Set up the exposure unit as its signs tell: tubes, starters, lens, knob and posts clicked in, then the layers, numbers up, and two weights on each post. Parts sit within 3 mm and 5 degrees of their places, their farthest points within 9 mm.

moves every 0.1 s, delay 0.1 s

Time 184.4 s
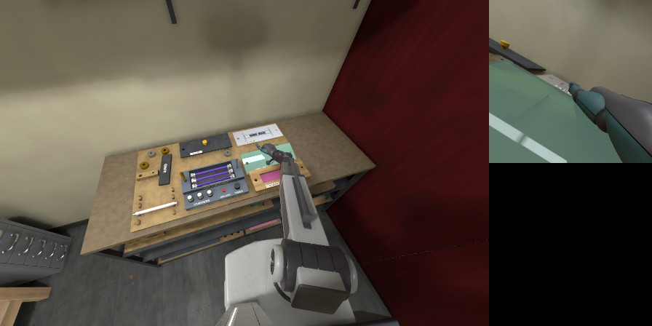C553 R529709428464587533472456585000t554600578i521533567m506529563r489527559l473534565e555667367

R500501501506501503500i500501492m500502492r500501493
R500500500i500501492m500502492r500502493l500500497
Rr500502493l500500497
Rr500502493
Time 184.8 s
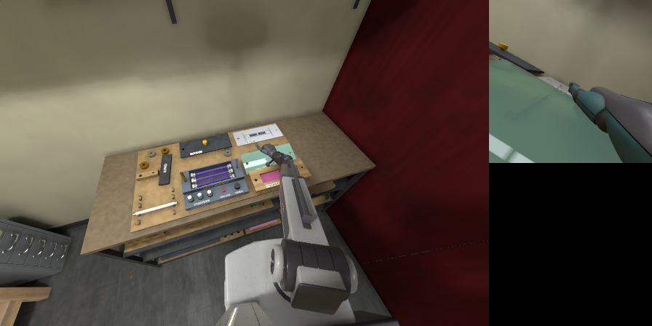C553 R529709429462584538473450583000t554600578i521531564m506528559r489526555l473534564e555670367

Rl500500497
R501498499r500502493l500500497
R500499502499501500500
R499500505497501499500l500500497
R498501508495500499500r499502494l500500497
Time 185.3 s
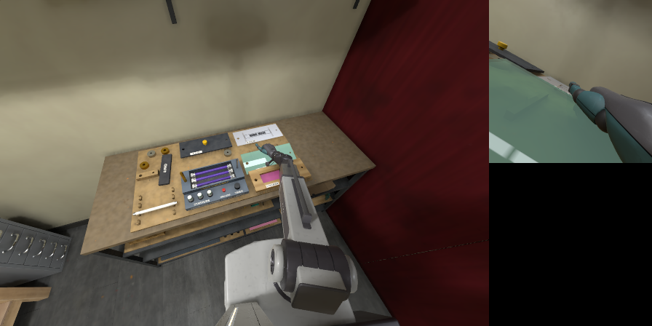C553 R529709430462585538474451583000t555600578i521531563m506528558r489525552l473533563e555670367

R497501509494500498500l500500497
R497500509493500498500l500500497
R498497508492500497500t501499500l500500497
R499492506489500496500t504498501l500500497
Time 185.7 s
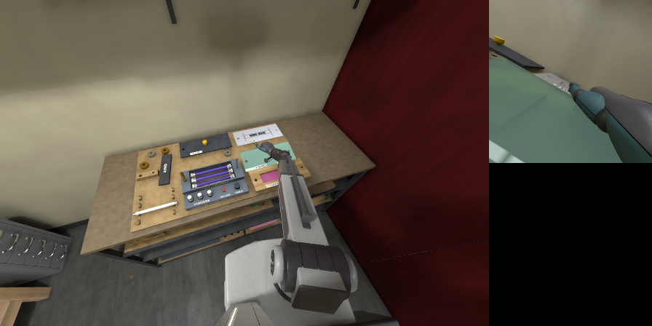C553 R527711433464588532473457586000t555600578i521531563m506528558r488525552l473532562e554669372

R499487504487500496500t507497501l500500497
R500487502488500496500t509496502l500500497
R501490501491500496500l500500497
R501494501l500500497
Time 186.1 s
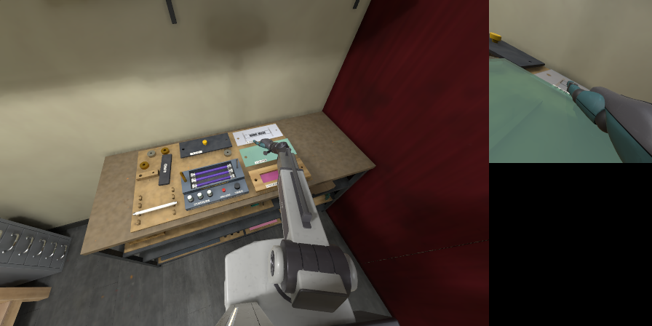C553 R527707435469593517471474592000t561597579i521531562m506528558r488525552l474531560e552660378

R500497501497500499500l500500497
R500498500l500500497
Rl500500497
Rl499500497
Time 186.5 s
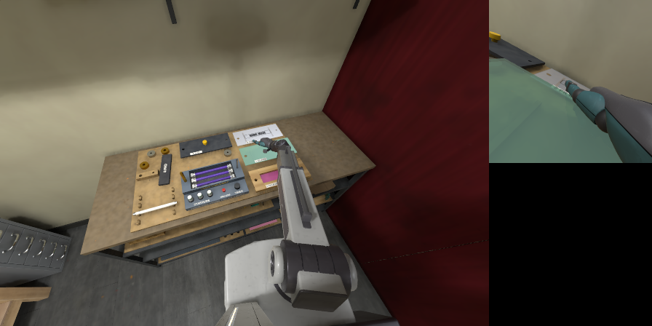C553 R527706435469594514471476593000t563596579i521531562m506528558r488525552l474530558e552658380

Rl499500497
R501498500l500500497
R502497500l500500497
Rl500500497
Rl500500497
Rl500500497
Rl500500497
R500493500l500500497
